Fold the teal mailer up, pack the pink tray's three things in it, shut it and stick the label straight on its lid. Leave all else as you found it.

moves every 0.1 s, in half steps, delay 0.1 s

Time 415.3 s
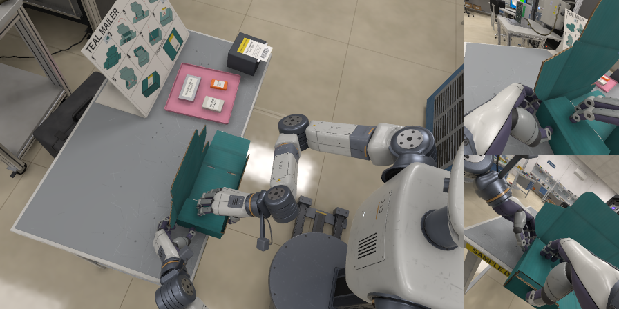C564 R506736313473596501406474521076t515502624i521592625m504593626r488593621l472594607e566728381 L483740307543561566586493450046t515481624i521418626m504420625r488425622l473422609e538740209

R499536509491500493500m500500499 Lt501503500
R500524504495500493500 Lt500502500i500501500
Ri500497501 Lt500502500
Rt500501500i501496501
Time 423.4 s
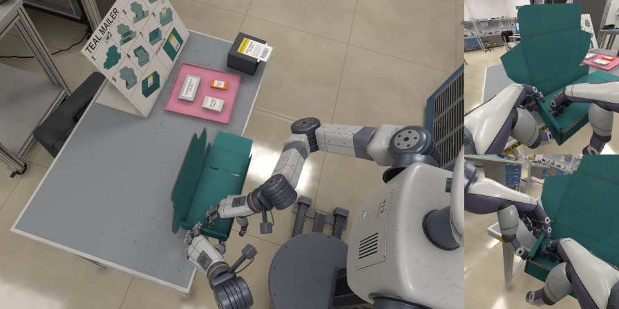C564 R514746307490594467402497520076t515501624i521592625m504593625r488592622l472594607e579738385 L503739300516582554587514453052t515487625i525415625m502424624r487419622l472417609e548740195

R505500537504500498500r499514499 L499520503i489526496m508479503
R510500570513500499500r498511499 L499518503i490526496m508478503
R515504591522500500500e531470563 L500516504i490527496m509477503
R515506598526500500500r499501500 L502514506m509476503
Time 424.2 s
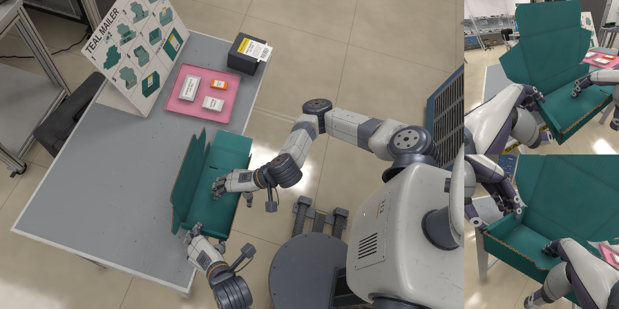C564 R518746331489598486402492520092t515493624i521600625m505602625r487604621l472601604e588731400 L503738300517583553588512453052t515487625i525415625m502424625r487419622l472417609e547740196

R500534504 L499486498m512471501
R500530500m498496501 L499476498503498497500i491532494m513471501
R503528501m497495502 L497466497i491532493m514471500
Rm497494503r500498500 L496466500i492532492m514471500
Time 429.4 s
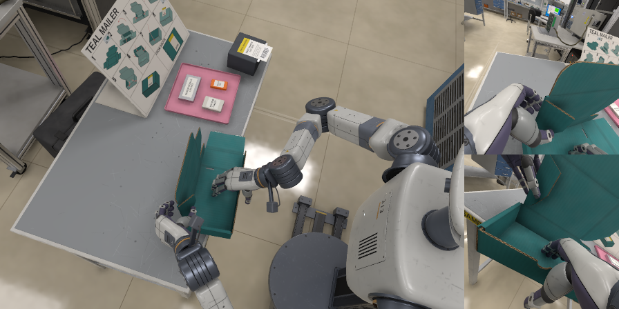C564 R518749333485598490403487519091t515493624i521600625m504599625r487601622l472601604e591732401 L482723315521564574598489482044t515485625i521426625m504426625r488425622l472423609e533739219

Rm499483502 Lt503496500
R504530498m499484501 L499502503499500503500t500499500i500505500m500505500r500506500l500504500
L505502502500500511500
L512502502503500518500t499500499i500505500m500505500r500506500l500505500
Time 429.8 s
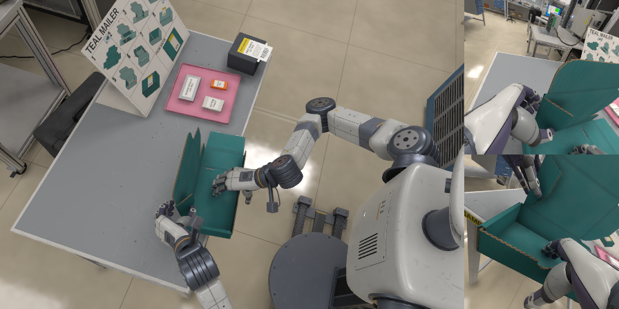C564 R517749333485598490403487519091t515493624i521600625m504599625r487601622l472601604e591732401 L482723315520564574598490482041t516484625i521428625m504428625r488428622l472425609e534739218

Rm499485502 L512504503504500520500i500505500m500505500r500506500l500505500
L512504508503500518500t500499500i500505500m500505500r500506500l500505500
Rm500486502 L509502511503500516500i500505500m500505500r500506500l500505500
L507502512502500510500i500505500m500505500r500506500l500505500
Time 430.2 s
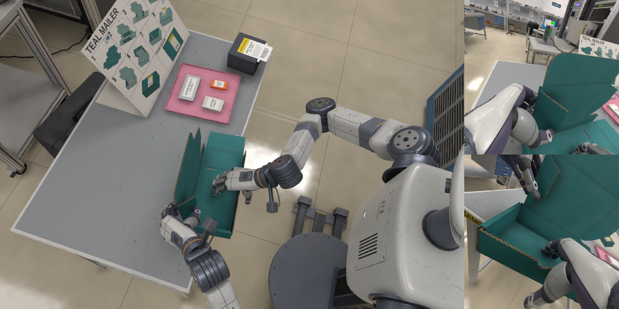C564 R518749333485598490403487519091t515493624i521600625m504599625r487601622l472601604e591732401 L484723316512564576598504481035t514484624i521435625m504434625r488436622l472431609e538742216

Li500505500m500505500r500506500l500505500
Rm499486502 L498504505501500502500i500505500m500505500r500506500l500506500
Rm499487502 L496504502i500501500m500505500r500506500l500506500
Li500499500m500505500r500506499l500506500
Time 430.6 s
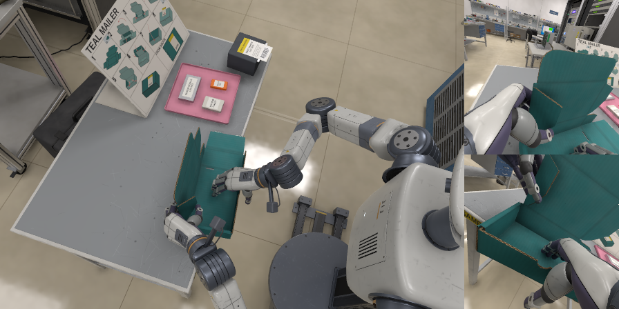C564 R518749333485598490403487520091t515493624i521600625m504599625r487601622l472601604e591732401 L485723317509564576598508481030t514485625i521439626m504440625r488443622l472438609e539743216

Lm500505500r500503499l501506500
Rm499488502 Lt501488499i500505499m500501499
Lt502474494i499512496m500503497r500503499
Lt503463489i499517494m501507496r501504498
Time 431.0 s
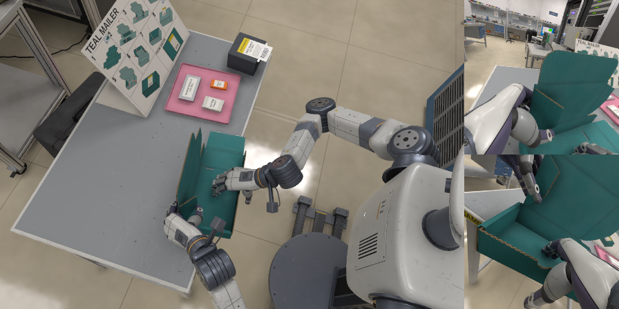C564 R518749333485598490403487520091t515493624i521600625m504599625r487601622l472601604e591732401 L485723317509564576598508481024t515481625i521441625m504443625r487445622l473444609e539743216

Lt503468489i499517493m501510495r501507497
Rm499489502 Lt502478492i499517493m501511496r501506497l500502500
Lt501483494i499516494m500510497l500504500
Lt501480492i501517493m500510496l500504500
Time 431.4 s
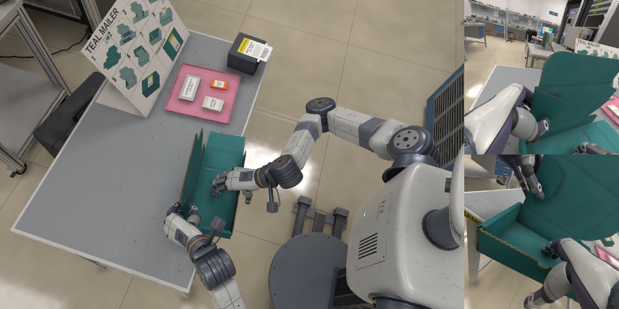C564 R518749333485598490403487519091t515493624i521600625m504599625r487601622l472601604e591732401 L485723317509564576598508481002t516464622i518447624m505448624r488449621l473446609e539743216

R503516497 Lt502478491i503517493m500510496
R503494497m499489502 Lt502475490i502519492m501512495l500503500
R501484497495502489500 L494504502499502498500
R498486496497506493500m499491501 L492504506499504498500
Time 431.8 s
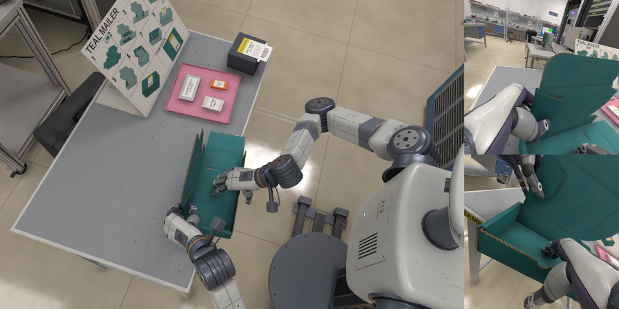C564 R518748333488599489402490520089t515493624i521600625m504594627r487601622l472601604e589731401 L485723317510564576598508481002t516466622i520449624m508450625r488451620l472450610e538743216

R494492496497510497500m500503500 L489502511500510500500t500473489i498517492m497512494r500502499
R491498493499514498500m501509498 L485502515500514500500t499476491i497515493m497511494r500501500
R490500496499516498500m501510498e480502483 L480502515500516500500t499475490i498516492
R491500495500514500500e481500486 L484502513500512500500t500473489i498519491r500499501
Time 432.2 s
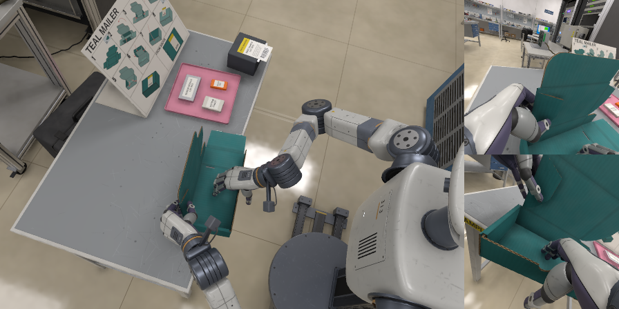C564 R517746332489599489404492527089t515493624i521600625m504596626r487601622l472601604e585732397 L483723319515564575596507474001t517467623i522450625m502452624r488452619l473451610e535740217

R495502498500510500500 L489502509500508500500t499473489m503508495r500499501
Li499520490m503509495
Rm500501500
Lt496481493i499516492m499508495
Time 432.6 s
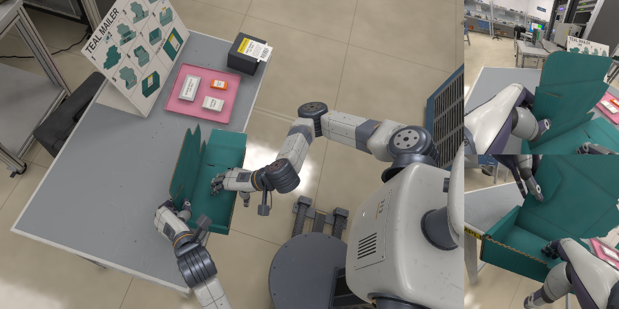C564 R516746332488599489406493533092t515493624i521600625m504600625r487601622l472601604e584732396 L481723320519564574595507469001t518467623i521450625m507452625r488451620l473451610e534739218

Lt495483494i498513494
Lt496487496i499510496m498506496
L504502498498494494500t499495499i500503499m501502499
L507502495495490489500t501501500i501499500m503499500r500499500l500499500
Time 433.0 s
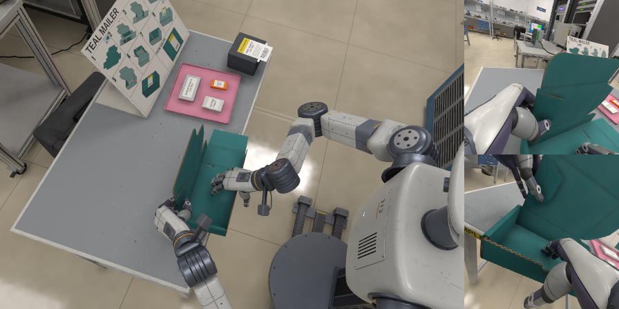C564 R516746332488599489406492533092t515493624i521600625m504601625r487601622l472601604e584732396 L481723320519564575595507470002t517468624i522450625m505452625r488451620l473451610e534740218

L506502489496488484500t501502500i500497500m503497500r500496500l500496500
R500500500 L503500481496492484500t500504500i501495500m502496500r500494500l499495500
L498500470496496486500t498515500i501481500m502481501r500480501l500475500
L491498458498498490500t497530499i502465499m502464499r500468501l500469500
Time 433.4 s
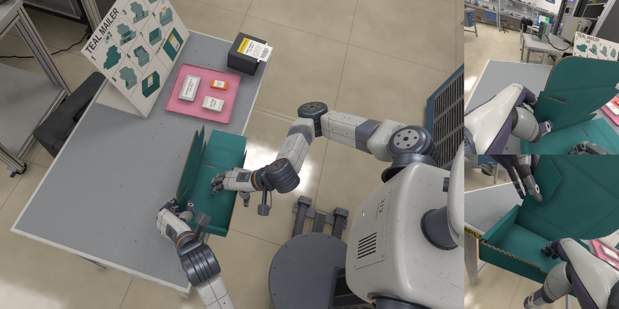C564 R516746332489599489406493533092t515493624i521600625m504601625r487601622l472601604e584732396 L482723318521564574597496476012t518473624i522445625m508446626r488446620l472447610e534739218

L482500447t497535497i500471500m498466498r500472502l501472500
R499498503500498500500 L478502442500500500500t499518500i498480500m496480499l501481498
R499488513500486500500 L486500447498502505500t500499500m495493500r500490500
R501472528500474500500 L505500455498504510500m497499501
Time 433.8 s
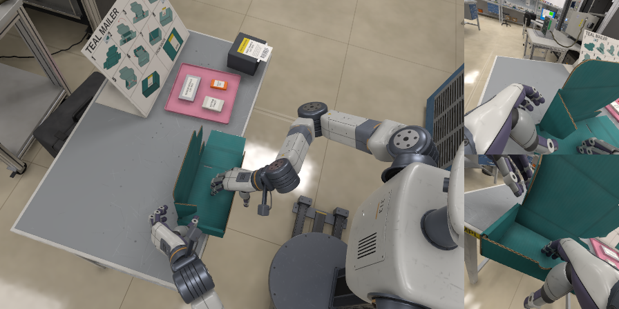C564 R516746332489599489405493531092t515493624i521600625m504601625r487601622l472601604e584731398 L479723307522564574597494477078t515505623i522412626m506411625r488415622l472412609e535737210

R509450542499474498500 L540498461494508516500t500493500l500498500
R516434552499482498500 L571496461490514522500
R522428556497492499500 L592494461485518526500l500499500
R526434561494498501500 L601494462483518527500
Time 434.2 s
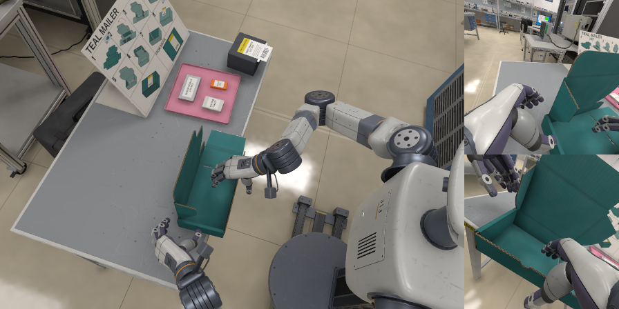C564 R518738339491599488402493518092t515493624i521600625m504601625r487601622l472601604e588725405 L485723300519569570596502472070t515496624i521411626m504410625r488410622l472409609e539737202

R531456578485504500500 L598492474482516523500
R534480590479506502500 L585492490479514518500
R524494566484506503500 L551496502484508509500
L519500503493504503500
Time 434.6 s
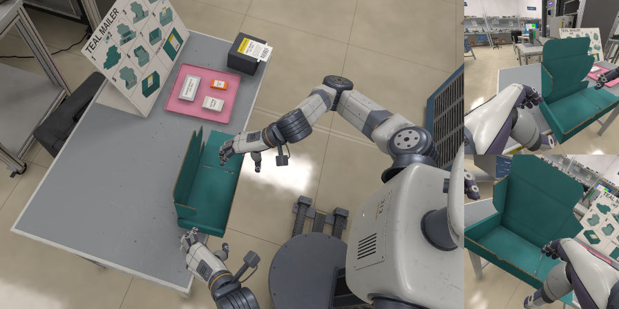C564 R524728355490597478402494520092t515493624i521600625m504601625r487601622l472601604e607717418 L506722294513581557591513460070t515496624i521411626m504410625r488410622l472409608e543734192

hold
R497502497
hold
L501498502
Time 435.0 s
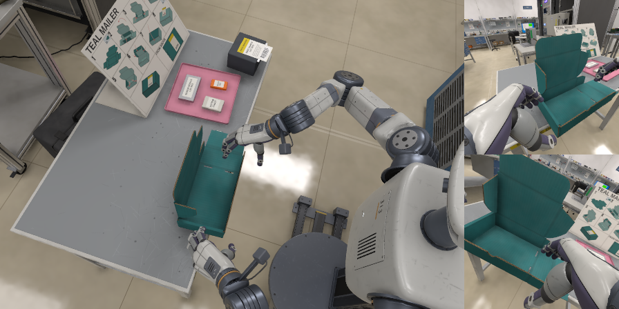C564 R524728356489597476402494521092t515493624i521600625m504601625r487601622l472601604e608717418 L506722294514582556590513459070t515496624i521411626m504410625r488410622l472409608e543734192

hold
R500502500e504492505 L500498500
Re504492505 L503496501
R501500502
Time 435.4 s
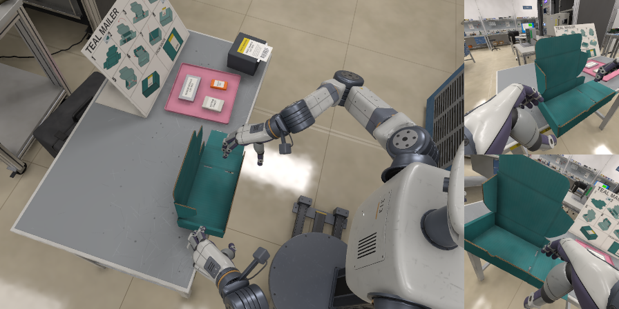C564 R525728357489597476402494521092t515493624i521600625m504601625r487601622l472601604e608716418 L506722294514582556590513459070t515496624i521411626m504410625r488410622l472409608e543734192

hold
hold
R500500500
R504502509498500501500t500509500i500491500m500492500r500492500l500494503 L510498504496500502500t500508501i500492500m500493500r500492500l500493497
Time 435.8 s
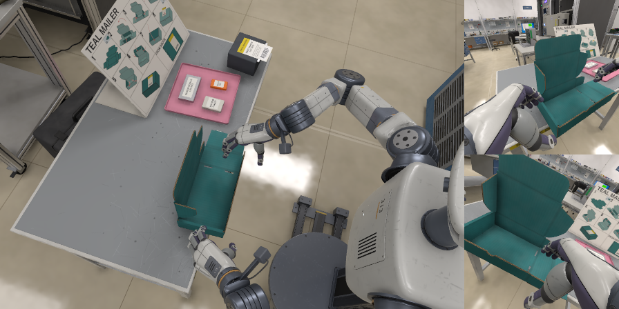C564 R525728357489597476402494521092t515493624i521600625m504601625r487601622l472601604e608716418 L507721295514582556590513459070t515496624i521411626m504410625r488410622l472409608e543734192

R514504538490502502500t500512500i500488500m500488500r500488500l500491504 L539494520483502505500t500511500i500490500m500489500r500489500l500492496
R522514558484504503500t500511500i500489500m500488500r500488500l500491504 L561494537471504508500i500491500l500492497
R523538553486504504500t500511500i500489500m500488500r500488500l500490502 L559498553465498510500
R516562532t500505500i500497500m500499500r500493500 L541506561465492510500
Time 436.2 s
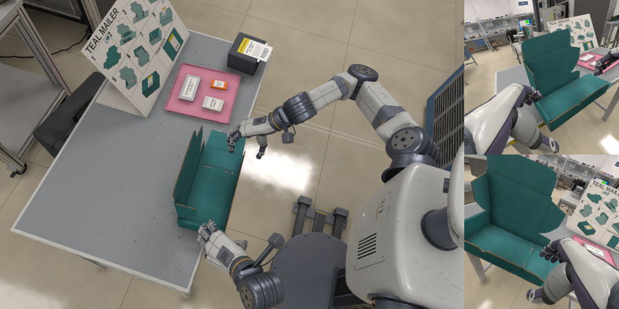C564 R527730364488595470403495523068t515505625i521588625m504588625r487589622l472592608e618713421 L515721299511589545589511456091t515506624i521400626m504400626r488400622l472401605e537733198

R506570515t500501500m500499500r500499500l500495500 L519512566467484510500
R503560507t500503500i500497500m500496500r500497500l500497500 L507518569469480509500
R503534503m500495500 L502524571471480508500e455466615
Rt500504500m500495500 L497536569475482506500l500501500e464460589
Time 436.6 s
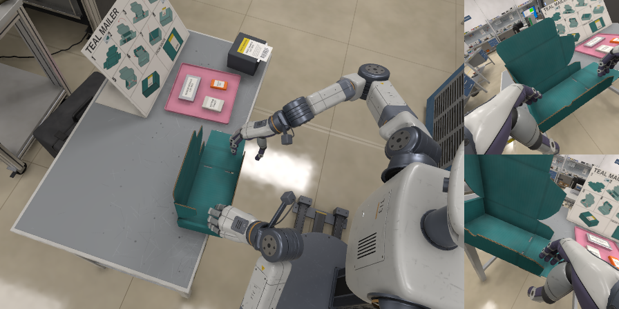C564 R529743367487594468403494523056t515511625i521582625m504582625r487582622l472584609e629712422 L518725313501597522594507466092t515506624i521400626m504399626r488399622l472400604e523728228

Rt501510499i500495499 L485558563484488504500e483480553
Rt500500499i500499500 L479576552l500501501
Rt500499500 L480588535l500501501
L484586520
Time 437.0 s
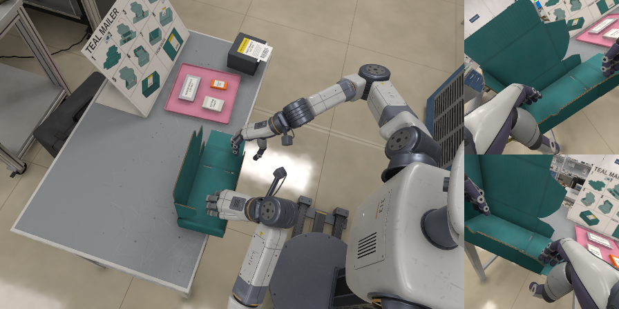C564 R529743367487594469403494523049t515516624i521579625m504580625r487581622l472583609e629712422 L515736323498599515595507470092t515506624i521400626m504399626r488399622l472400605e521726235

L491572508l500499500
L495552504
L498538501
L500530500e504506490
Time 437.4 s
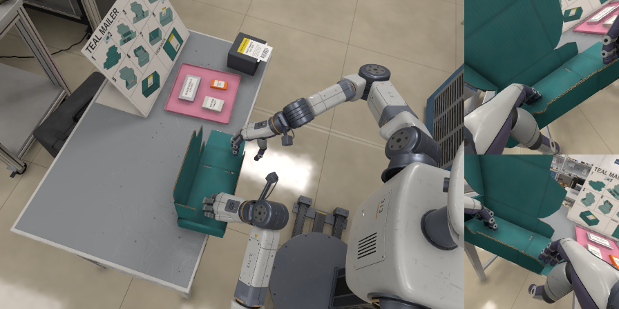C564 R529742367487594469403494523052t515513624i521580625m504580625r487581622l472583609e629712422 L513748325496599516595508470092t515506624i521400626m504400624r488399622l472401605e525732232

L502530499m500500501
hold
hold
Lm500501503
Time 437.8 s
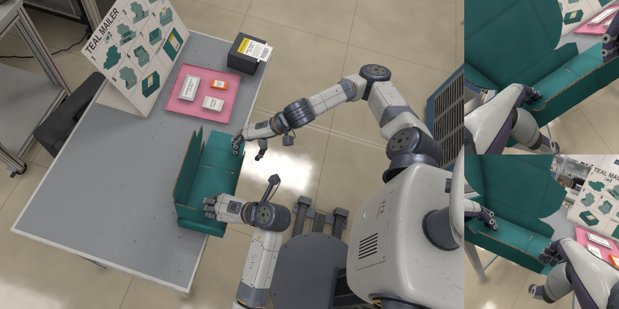C564 R530742367487594469403494523052t515513624i521580625m504580625r487581622l472583609e629712422 L514749325493598517595512471092t515506624i521400626m504399623r488399622l472401605e525732232

hold
Lm500502503
R494502501 Lm500502503
R492504501 Lm500502504
R492504501
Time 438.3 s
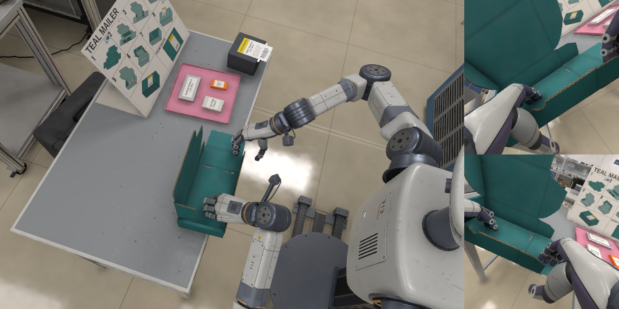C564 R530742367487594469403494523052t515513624i521580625m504580625r487581622l472583609e629713422 L514749325493598517595512471092t515506624i521400626m504399624r488399622l472401605e525732232

R494504501497500499500 Lm500502504
R494502502
Lm500502503
hold
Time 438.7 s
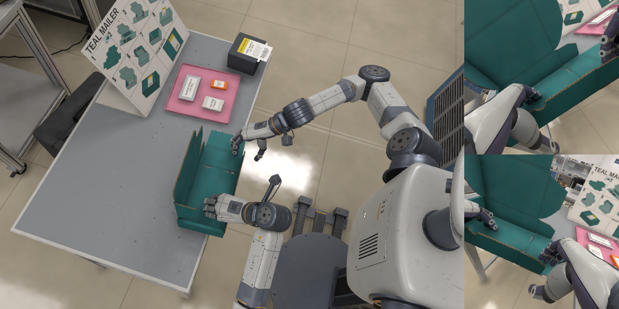C564 R529742367487594468403494523052t515513624i521580625m504580625r487581622l472583609e628713422 L514749325492598517595513471092t515506624i521400626m504399626r488399622l472401605e525732232

R487502501 Lm500502502
R468502501
R446504501500502500500 Lm500503502
R427504503
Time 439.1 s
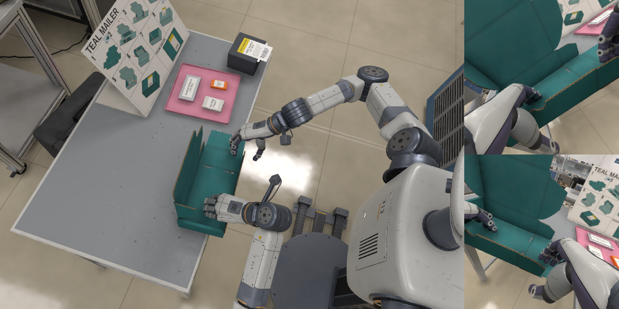C564 R526742367487594468403494523052t515513624i521580625m504580625r487581622l472583609e623716420 L514749325492598517595513471092t515506624i521400626m504399626r488399622l472401605e525732232

R420504495
R422502481
R433502461
R452502442 Lm500503502
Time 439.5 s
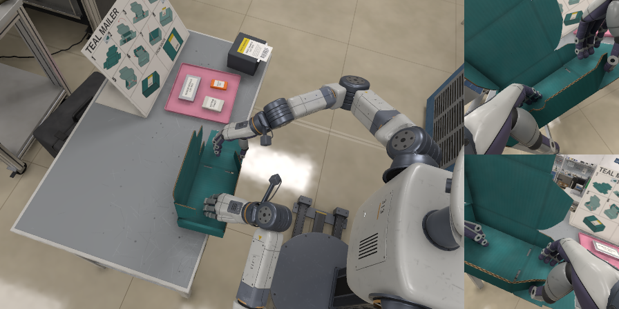C564 R511742364487594468403494524053t514512624i521580625m504580625r487581622l472583609e608723415 L514749325492598517595513471092t515506624i521400626m504399626r488399622l472401605e525732232

R466502434t502502500
R476504438
R485504465t503502500
R497504508
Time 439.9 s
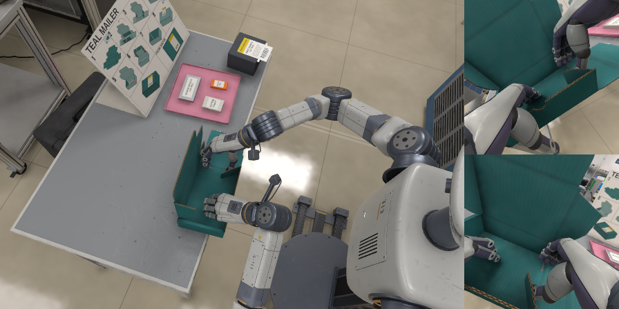C564 R505742352486594468403494524051t514514624i521580625m504580625r487581622l472583609e599728408 L514749325492598517595513471092t515506624i521400626m504399625r488399622l472401605e525732232

R507502553
R514504585t501499500 Lm500503501
R512504599e561460541
R501504604t499499500
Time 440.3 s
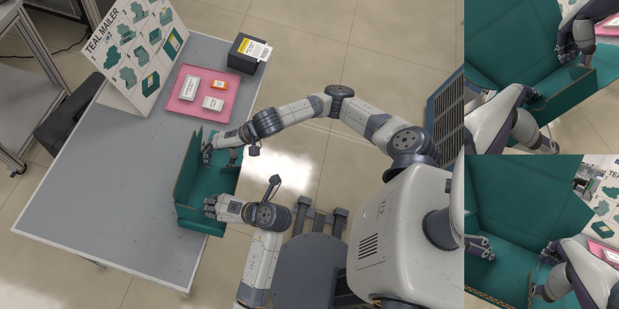C564 R508742363486594468403494524051t516514624i521580625m504580625r487581622l472583609e608723414 L514749325492598517595512471092t515506624i521400626m504399625r488399622l472401605e525732232

R484502591
R469502570t499499500 Lm500503503
R455502543
R447504518
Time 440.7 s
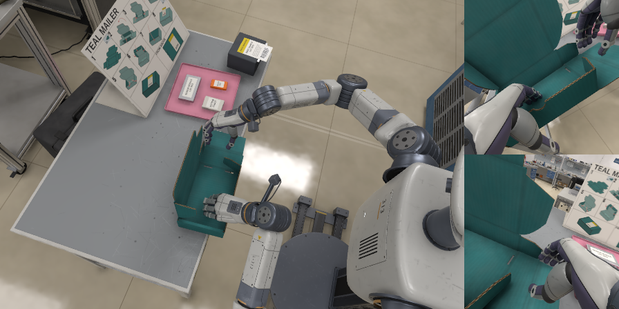C564 R506742378486594468403494524051t515514624i521580625m504580625r487581622l472583609e611719417 L514749325493598517595512471092t515506624i521400626m504399624r488399622l472401605e525732231

R451504497
R466504475
R491504465 Lm499504503
R521502467
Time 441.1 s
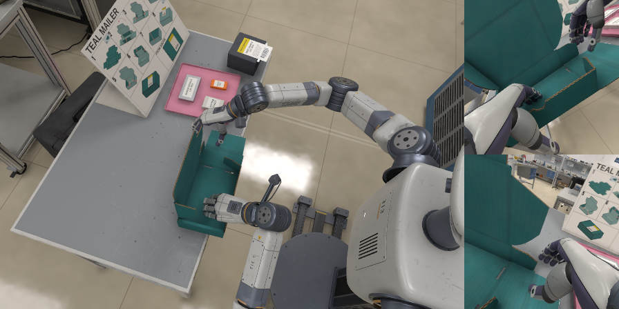C564 R497742377486594468403494524052t515513624i521580625m504580625r487581622l472583609e603721414 L514749325493598517595512471092t515506624i521400626m504399625r488399622l472401605e525732232

R544504470
R556502468
R548502454
R529502440 Lm500504503
